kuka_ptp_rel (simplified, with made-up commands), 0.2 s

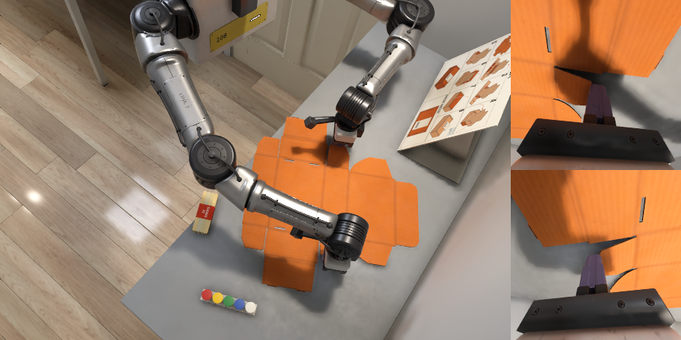R joints 80 21 -82 47 80 -87 -14, 704 -225 896, 0 -1 -100, -64 77 -1, 0. L joints 83 24 -94 102 83 -85 119, 482 43 894, 0 0 -100, -64 77 1, 0. Torso joints 286. Base. Camera 758 -595 1893, -32 35 -88, 66 75 6

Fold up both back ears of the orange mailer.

R: PTP_REL {A1 -0.06, A2 -0.33, A3 0.14, A4 -1.60, A5 -0.08, A6 0.20, A7 -1.27}
L: PTP_REL {A1 -0.20, A2 0.88, A3 -0.07, A4 1.29, A5 -0.28, A6 0.01, A7 0.43}
L: GRIP(5.0)
